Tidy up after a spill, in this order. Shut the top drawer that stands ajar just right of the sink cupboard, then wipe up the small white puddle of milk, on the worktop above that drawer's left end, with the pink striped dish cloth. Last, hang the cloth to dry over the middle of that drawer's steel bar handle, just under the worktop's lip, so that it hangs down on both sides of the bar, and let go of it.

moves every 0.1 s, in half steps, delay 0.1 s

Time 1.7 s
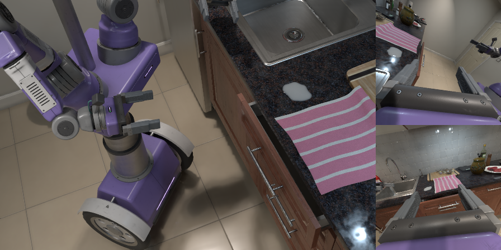C553 R456744448597513521521498402094e367678470 L503766556512515402407466484094e456694612

hold
R500502500
R500506500
R500512500e500512500 L500498500e492504496
R500516500e498520504 Le486508492
R500522500e496526504 Le484510490
R500526500e498528502 Le482512489
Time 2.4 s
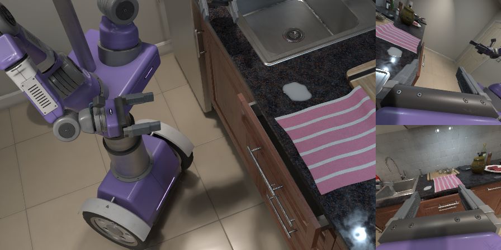C553 R456746448597513521522498402094e367681470 L503766556512515402407466483094e455695612

R500530500e500532502 Le480514489
R500534500e500534502 Le478516489
R500538500e500538500 Le476518487
R500540500e498540500 Le474522487
R500540500e498542500 Le474522487
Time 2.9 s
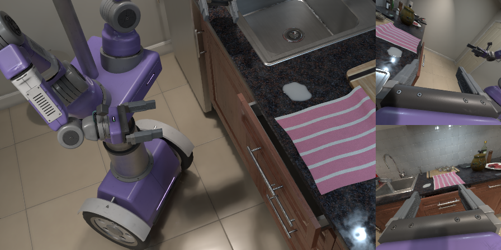C553 R456755448597513521521498402094e367690470 L503766556512515402407466483094e449699608

R500542500e500540500 Le476524485
R500542500e502542500 Le476524485
R500542500e500542500 Le476526487
R500540500e498540500 Le476528489
R500538500e498540502 Le478528489
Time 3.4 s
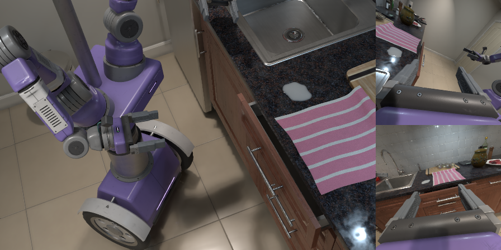C553 R456768448597512521521498402094e367703470 L503766556512515402407466483094e441707604

R500534500e498536502 L500500500e480526489
R500532500e500532502 Le484524490
R500528500e500526500 Le486520492
R500522500e500522500 Le490518494
R500516500e500516500 L500502500
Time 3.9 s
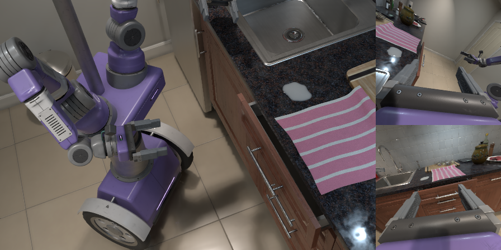C553 R456776448597512521521498402094e367711470 L503766556512515402407466483094e437713602

R500512500e500512500
hold
hold
hold
hold
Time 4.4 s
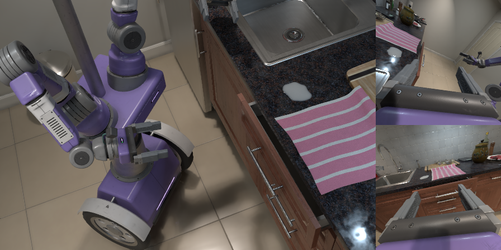C553 R456778448597512521521498402094e367713470 L503766556512515402407466483094e436715601

R514516500500500502460 L511506482506496502460
R530530501500500506460 L525514461514490506460
R546544499498502510460 L538520441522484507460
R556554500498502510500 L546524431526482509500
R560560502498502510460 L548524425528480509471
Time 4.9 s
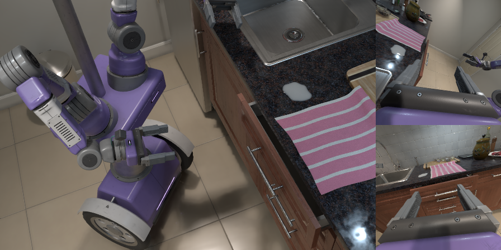C553 R462784448596517521521498402083e371714465 L508769548518525405410465474079e435714600

R562560502498502512460 L550526423530478509500
R560560500498502512460 L550528425530478511500
R560560502498502512460 L550526427530478511500
R558558500498502512460 L550524429528480509500
R556554500498502512500 L546522431526480507500
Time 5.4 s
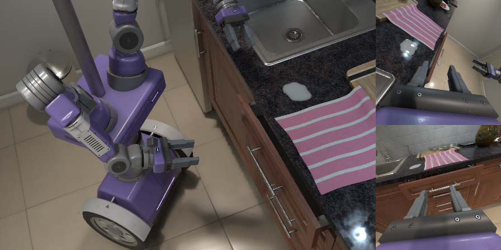C553 R479801449594527519520499402054e388721452 L521776528530552420421467449050e439714598

R554552502498502510460 L544520433526480507500
R550550501498502510500 L542518435524480507500
R546546501498502508500 L538518441522484507500
R536536501498502506500 L531516455518486505500e532504439
R528528501498500506500 L525514465514488506500e516498434
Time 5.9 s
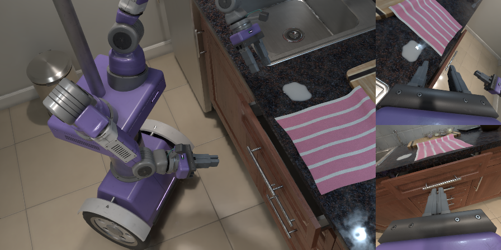C553 R493815449592536517519500402000e403729446 L533781510537571440432476430050e454718589

R526526499498500506500 L519510467514490506500e506496426
R528528499500502506500 L521510465514490504500e500498414
R534534501500502506500 L527514459516488506500e497504392
R540538501498502508500 L531516451520486505500e498516372
R544542501498502508500 L535516447522484505500e498532360
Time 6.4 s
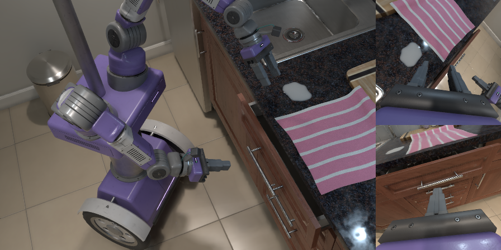C553 R502823449590541516518500402000e412734445 L540785500539580455442483421050e457718567

R548546501498502510500 L536516445522482507500e500554350
R548548501498502510500 L538514445522482507500e506582348
R540540501498500508500 L533512453520486505500e511590376
R528528499 L521510463514492504500e514582414
R514512500500500502500 L509504482508496500500e509550456
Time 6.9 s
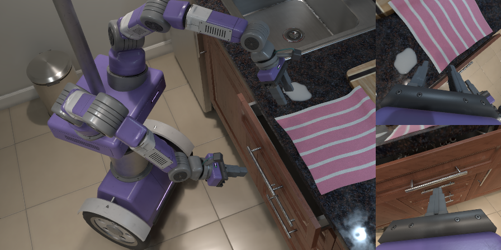C553 R514835449586549515517500401000e424743445 L549789485538590478455497411050e458735529

Le504516488
L502500502
hold
R502500502 L502502500
R518504507 L504508496
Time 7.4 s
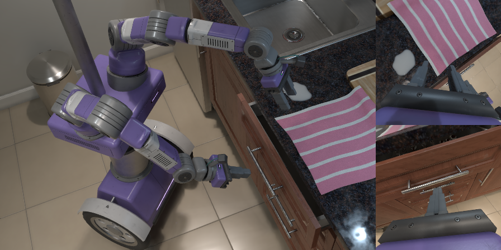C553 R516837449585550515517500401000e425745445 L550790483538591482456500410050e459742523

R536506513 L510518494
R544506515 L516528490500502502500
R542502515 L518534487e520532489
R540500515 L520536485e518538487
R540498515 L520536483e520538489
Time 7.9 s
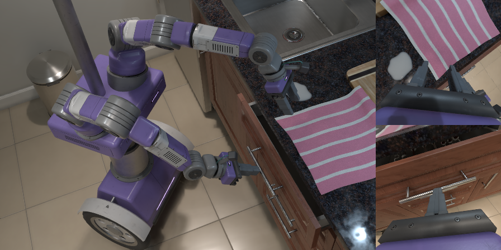C553 R524838452585550515517500402000e430748447 L553795481537591482456500410050e463746522

R546500517 L520534487e518534493
R544500517 L514528490e512526496
R538500513 L508522494e508518496
R532500511 L506518496500502498500e504510496
R526500509 L504516498
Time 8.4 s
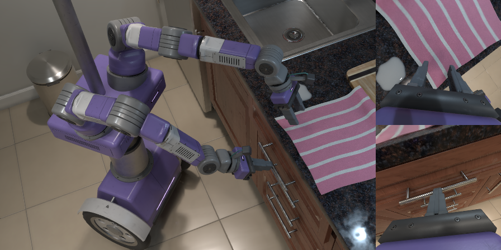C553 R535838456585550515517500401000e436752450 L557803478537591481456500410050e467755520

R520500507 L502514498
R518500507 L500514498
R520500507 L500516500
R520500507 L502514500
R516500506 L500512500
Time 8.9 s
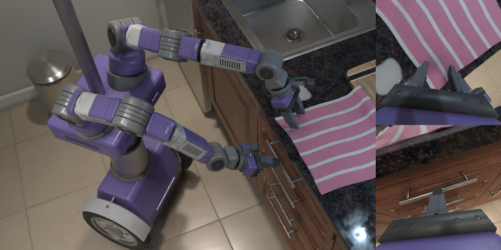C553 R541838459585550515517500402000e439754452 L557808477538591481455500411050e467756519

R508500504
hold
L500500500
hold
hold
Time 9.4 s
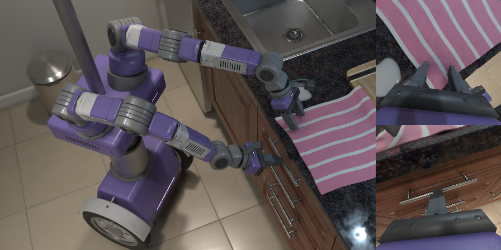C553 R543838459585550515517500402000e440755453 L557809477538591481455500411050e467756519

L500504500
L500506500
L500508498
L500506500
L500504500
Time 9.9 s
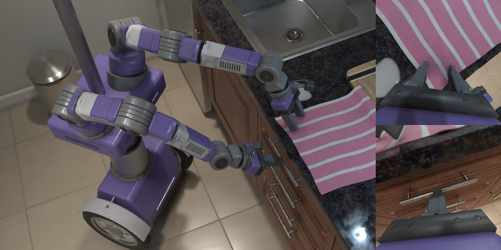C553 R543838459585550515517500401000e440755453 L557810477538591481455500411050e466756519

L500502500500500502490
L500504500500500502490
L502504500500500500490
L502506500
hold
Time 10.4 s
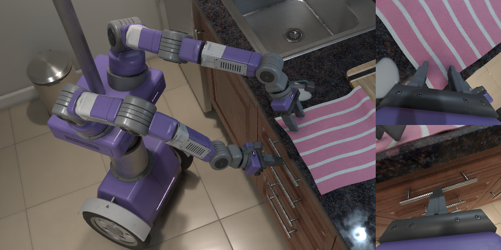C553 R543838459585550515517500401000e440755453 L557811477538591481455500411050e467757519

L500506500500500500490
L500506500500500500490
L500506500500500500490
hold
hold
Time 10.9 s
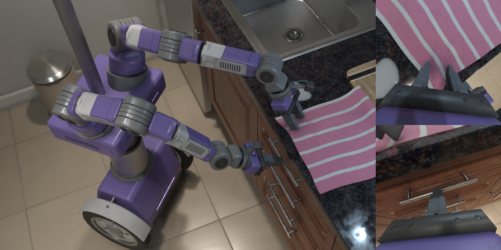C553 R543838459585550515517500401000e440755453 L557811477538590481455500411040e466756519

L500506502500500502490
L500506502500500502490
L500506500500500502490
hold
L500506500500498500490
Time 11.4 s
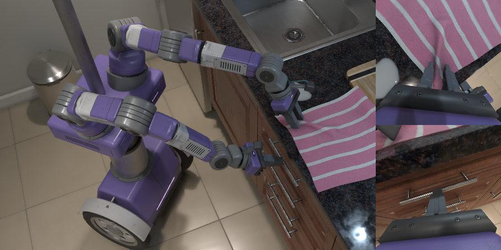C553 R543838459585550515517500401000e440755453 L557811477538591481454500411020e467756519

L500506500500498500490
L500506500500500500495
L500506500500500502495
L500506500500500502495
hold
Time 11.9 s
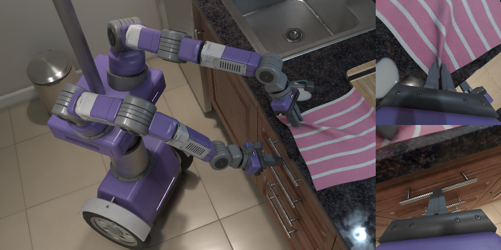C553 R543838459585550515517500401000e440755453 L557811477538590481455500411009e466756519

hold
hold
hold
hold
L500504500
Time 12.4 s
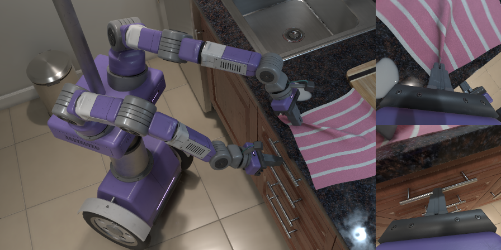C553 R543838459585550515517500401000e440755453 L557811477538590481455500411002e467756519

hold
hold
hold
hold
L500506502
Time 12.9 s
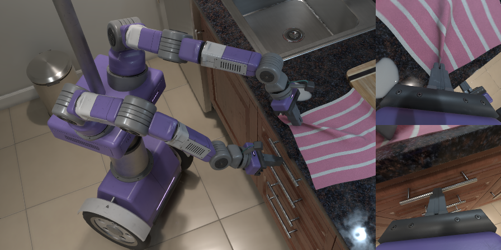C553 R543838459585550515517500401000e440755453 L557811477538591481455500411002e467756519

hold
hold
hold
L500504500
hold
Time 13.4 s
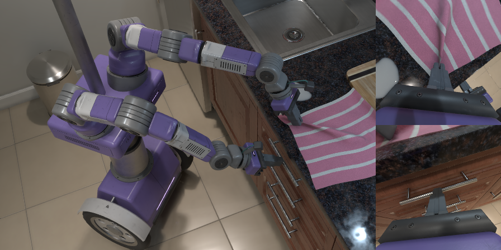C553 R543838459585550515517500401000e440755453 L557811477538590480455499411002e467756519

hold
L500506500
hold
hold
L500508500
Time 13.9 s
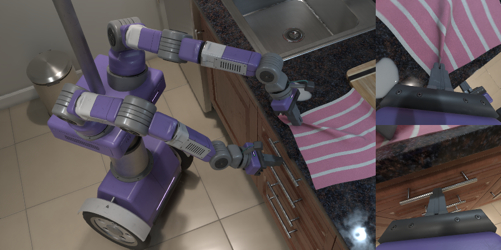C553 R543838459585550515517500401000e440755453 L557811477538591481455500411002e467756519

hold
hold
hold
hold
hold
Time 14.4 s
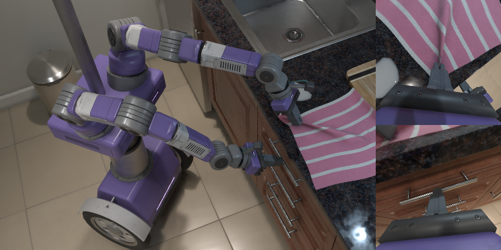C553 R543838459585550515517500401000e440755453 L557811477538590480455500411002e467756519

hold
hold
hold
hold
hold
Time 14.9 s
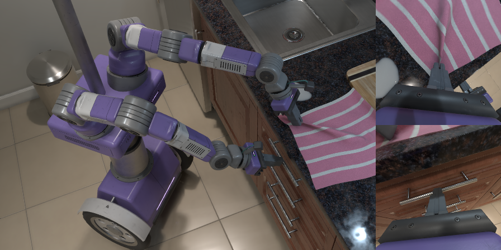C553 R543838459585550515517500401000e440755453 L557811477538590480455500411002e467756519

hold
hold
R482502493 L499508522
R462502485 L495506546
R449498479 L494506562
